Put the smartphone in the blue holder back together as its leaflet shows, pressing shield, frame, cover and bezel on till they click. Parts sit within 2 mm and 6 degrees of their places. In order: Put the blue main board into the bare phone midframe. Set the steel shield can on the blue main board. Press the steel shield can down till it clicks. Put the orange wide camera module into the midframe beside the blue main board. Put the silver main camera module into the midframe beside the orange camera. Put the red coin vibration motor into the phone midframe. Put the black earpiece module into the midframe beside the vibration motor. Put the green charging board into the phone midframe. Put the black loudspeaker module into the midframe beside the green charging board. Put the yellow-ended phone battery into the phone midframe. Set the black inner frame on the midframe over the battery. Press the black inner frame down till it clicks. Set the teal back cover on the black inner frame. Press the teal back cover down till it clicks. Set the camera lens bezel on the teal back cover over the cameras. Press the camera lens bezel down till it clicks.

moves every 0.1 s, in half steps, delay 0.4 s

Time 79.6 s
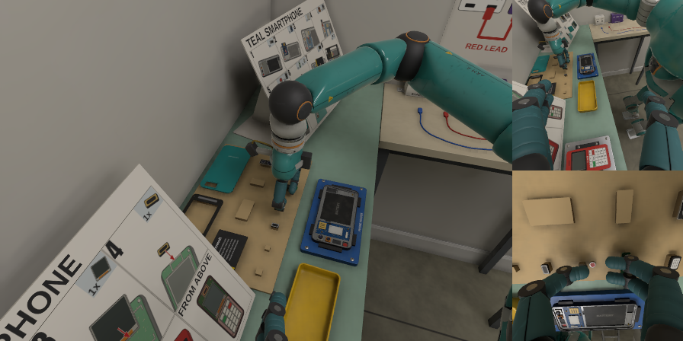C543 R512628367501600501530499595021t500481629i512518631m488518631e574569409 L519578275537551578587511452126t500575645i512426647m488426647e517603181

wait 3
R500500500500496500500t500504500i500496499m500496500
R500500502500486500500t500504499m500497499
R502500502500474500500t500503500m500497500e502496502
R502500502500460500500t500504498i500497498m500497498
R502502502500446500500t500500501i500499500m500499500
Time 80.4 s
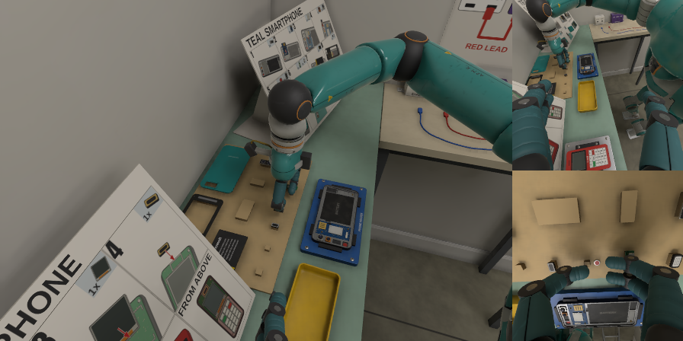C543 R512627366501600501530499595021t500481629i512518631m488518631e573568408 L519578275536551578587511452126t500575645i512426647m488426647e517603181

R502504504500440500500t500502499i500497499m500497499
R502502504500440500500t500499501i500501501m500500501
R502500502500442500500e502498502
R502502500500440502500
R500502500500440502500
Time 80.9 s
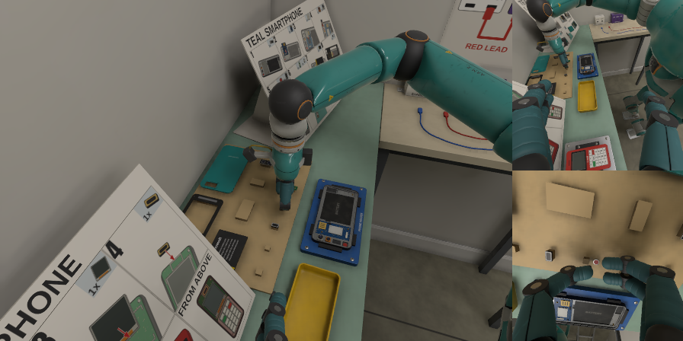C543 R512628366501600501500499600011t500486628i512513630m488514630e574568409 L519578275536551578587511452126t500575645i512426647m488426647e517603181

R500502502500442500500
R500502502500454500500
R500502500500466500500
R500500500500482500500
R500500500
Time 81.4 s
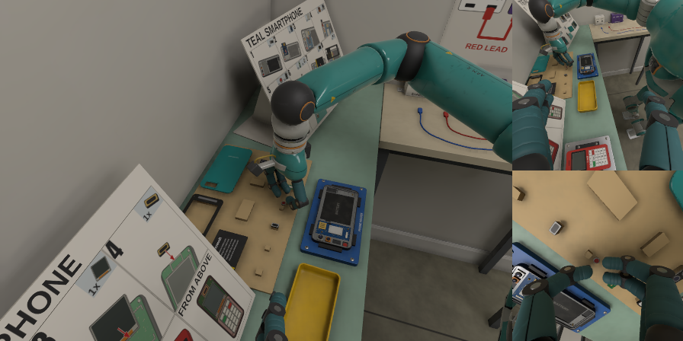C543 R513628367500600501446499584012t500485629i512514630m488514630e574569409 L519578275537551578587511452126t500575645i512426647m488426647e517603181

hold
hold
hold
hold
hold
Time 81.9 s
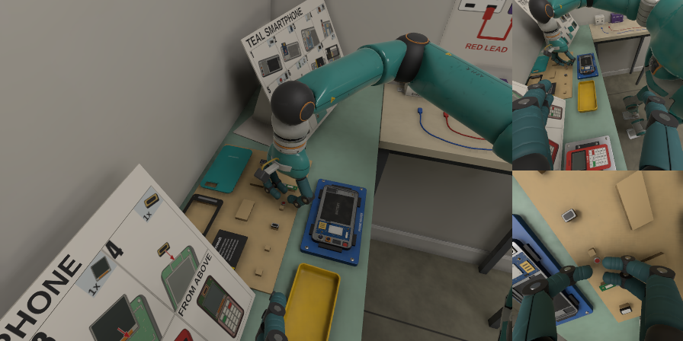C543 R513628367500600501426500567012t500485629i512514630m488514630e575570409 L519578275536551578587511452126t500575645i512426647m488426647e517603181

R500506500
R500514500
R500516498
R500512498
R500508500
R500506500
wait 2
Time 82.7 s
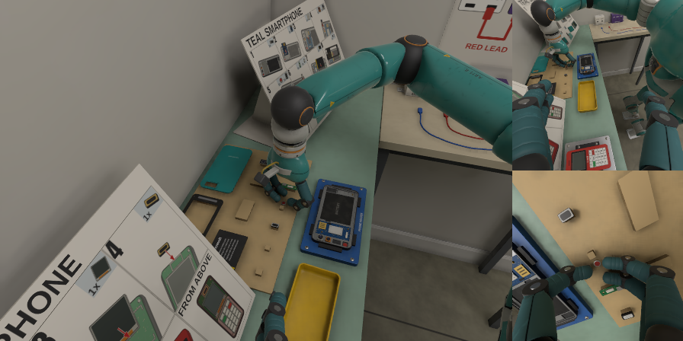C543 R513631367500600501426500567012t500485629i512514630m488514630e574571409 L519578275536551578587511452126t500575645i512426647m488426647e517603181

Rm500501500
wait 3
R500502500t500504500i500496500m500496500
Rt500505500i500495500
R500502500502500498500m500495500
Rt500504500i500495500m500495500
Ri500495500m500495500
Rt500498500i500501500m500495500
Rt500500499i500499499m500501500
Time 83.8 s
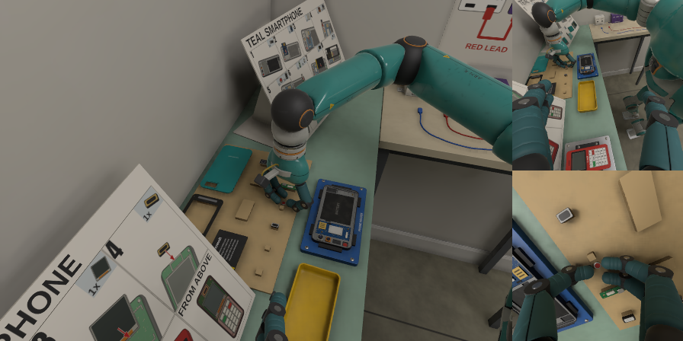C543 R513632367500600501426499567007t500488629i512512630m488512630e574571410 L519578275536551578587511452126t500575645i512426647m488426647e517603181

Rt500502498i500498498m500500499
Rt500503499i500497499m500500499
hold
hold
hold
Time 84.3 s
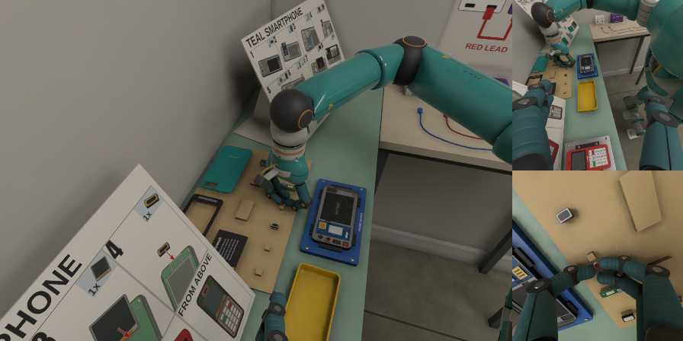C543 R513632367501600502426500567002t500489629i512510630m488506630e574571409 L519578275537551578587511452126t500575645i512426647m488426647e517603181

R500494500
R502486500e504486502
R511472491500510502500
R524464475500524502500
R544464455500540500500
R560470437500550498500
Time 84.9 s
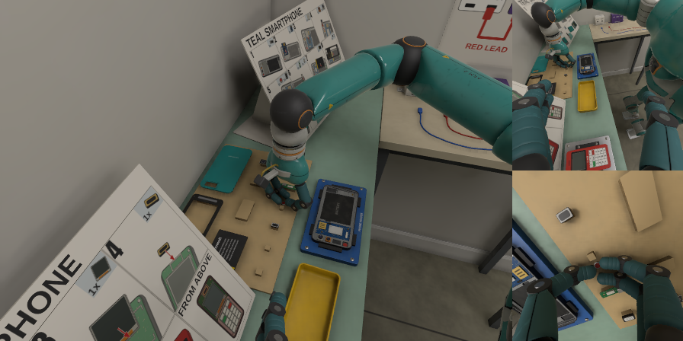C543 R513632367501600502426500567002t500490629i512511631m488506629e574571409 L519578275537551578587511452126t500575645i512426647m488426647e517603181

R569480428500554500500
R575490426500556500500
R571500428498556498500e489488491
R564508435498554498500e483490488
R545516453500544498500e483498492
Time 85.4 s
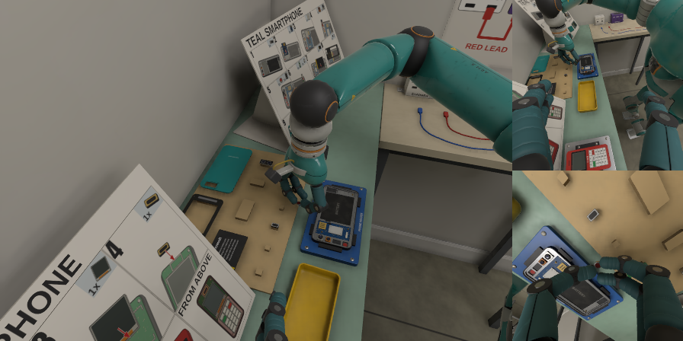C543 R522623357500600502447499585002t500490629i512511631m488506629e575566409 L519578275537551578587511452126t500575645i512426647m488426647e517603181

R525518473500532498500e487504495
R511514487498518500500e493502495
R504504496498506500500
hold
hold
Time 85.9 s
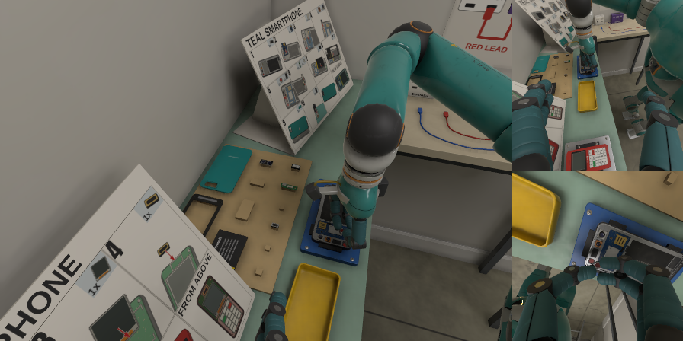C543 R539624340501600501492499600002t500490629i512511631m488506629e572564407 L519578275537551578587511452126t500575645i512426647m488426647e517603181

hold
hold
hold
R500506500
R500512500
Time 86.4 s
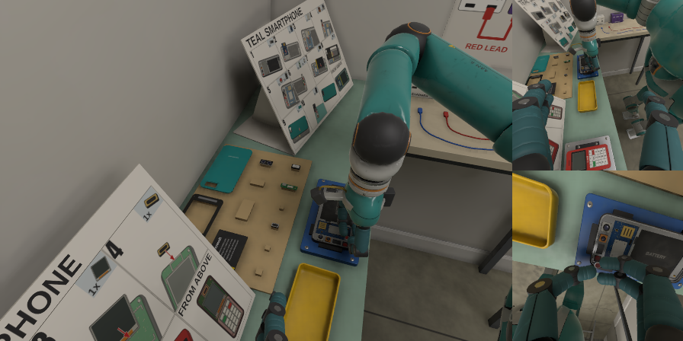C543 R541625338501600500500500600002t500490629i512511631m488506629e571564407 L519578275536551578587511452126t500575645i512426647m488426647e517603181

R500514498
R500512498
R500508500
Rt500501499
Rt500501500i500499500
Rt500499500i500501500m500501500
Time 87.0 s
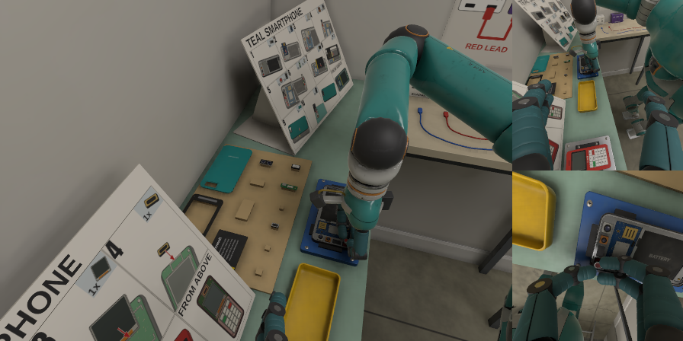C543 R541628338501600500500500600002t500490629i512511631m488506629e571565407 L519578275537551578587511452126t500575645i512426647m488426647e517603181

Rt500498500i500503500m500503500
Rt500496500i500504500m500504500
Rt500496500m500506501
Rt500497500m500505501
Rm500504501
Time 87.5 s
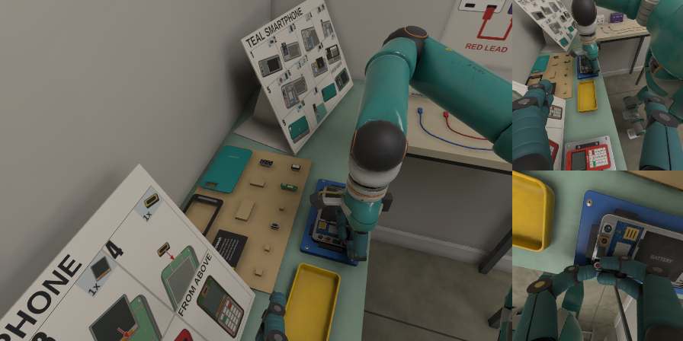C543 R541628338501600500500500600002t500489629i512511631m488507629e571565407 L519578275537551578587511452126t500575645i512426647m488426647e517603181

hold
hold
hold
hold
R498486500
R488472503
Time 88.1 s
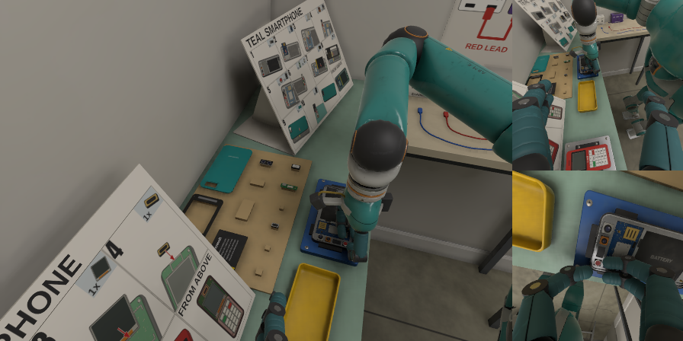C543 R541628338501600500500500600012t500485629i512515631m488514631e571565407 L519578275537551578587511452126t500575645i512426647m488426647e517603181

R451468515500502500500
R416472527500504500500
R399482533
R397494533502502500500
R403506532502504502500e467508477
R415518529500504502500e470510479
R440524520500504502500e478512484
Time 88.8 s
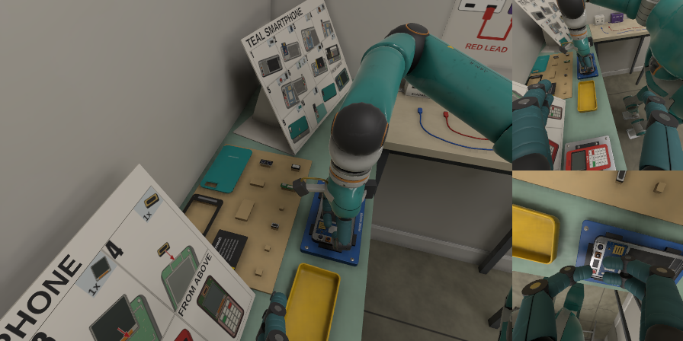C543 R531622341501600500501500600012t500485629i512515631m488514631e570564405 L519578275536551578587511452126t500575645i512426647m488426647e517603181

R467526510
R488518503
hold
hold
R500500500
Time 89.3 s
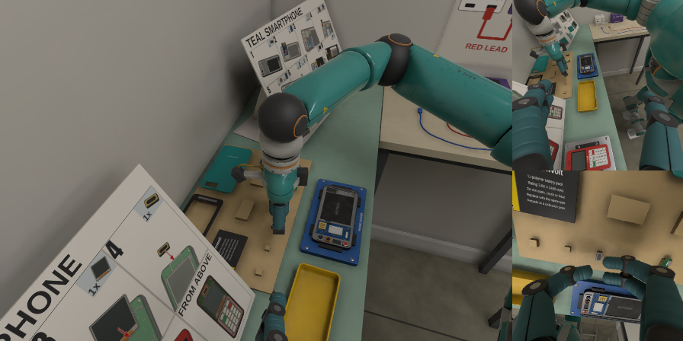C543 R507624349501600501505499600012t500485629i512515631m488514631e562567400 L519578275536551578587511452126t500575645i512426647m488426647e517603181

hold
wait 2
R498506500
R496512500
R498516500
R500512500
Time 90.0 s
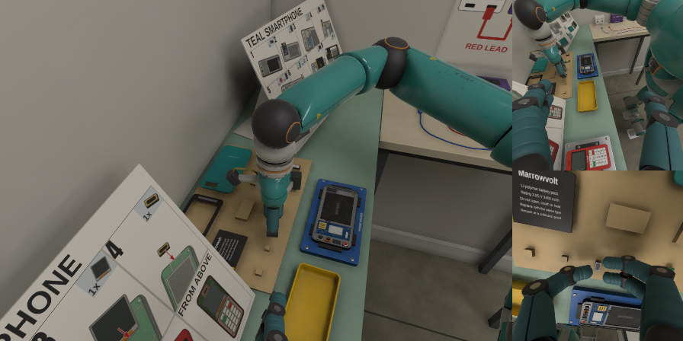C543 R505626350501600501505499600012t500485629i512515631m488514631e561568400 L519578275537551578587511452126t500575645i512426647m488426647e517603181

R500508500
hold
hold
Rt500505500i500495499m500496500
Rm500495500
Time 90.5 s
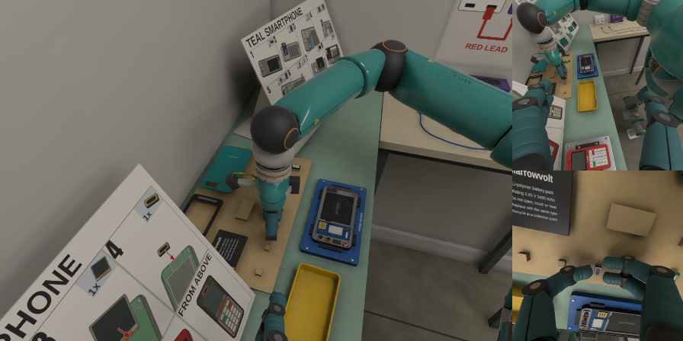C543 R505629350501600501505499600012t500485629i512515631m488514631e561569400 L519578275537551578587511452126t500575645i512426647m488426647e517603181

Rt500505500i500495500m500495500
Rt500504500i500495500m500495500
Rt500499500i500495500m500499500
Ri500498500
Rt500501498i500500499m500497498
Rt500503498i500499499m500496498
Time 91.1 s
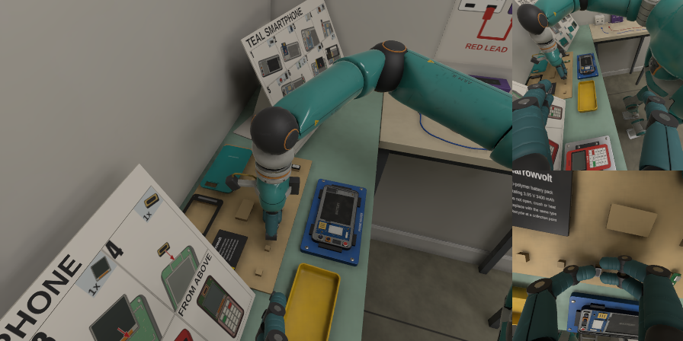C543 R505630350501600501505499600004t500489629i512510630m488510631e561570400 L519578275537551578587511452126t500575645i512426647m488426647e517603181

hold
Rt500503499
hold
hold
R500492500
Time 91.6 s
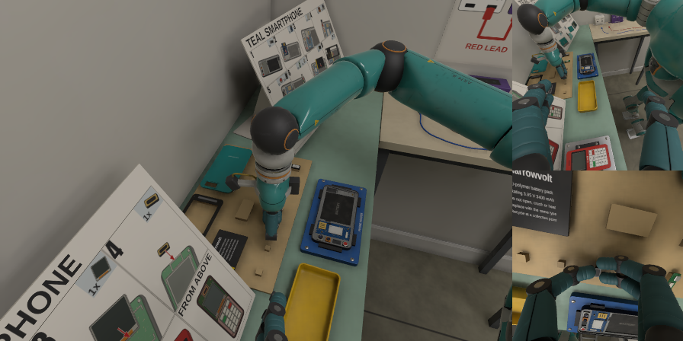C543 R505630350501600501505499600002t500489629i512507630m488509631e561570400 L519578275537551578587511452126t500575645i512426647m488426647e517603181

R502482498
R515470494500502500500
R535464488
R564468479500502500500
R589480471
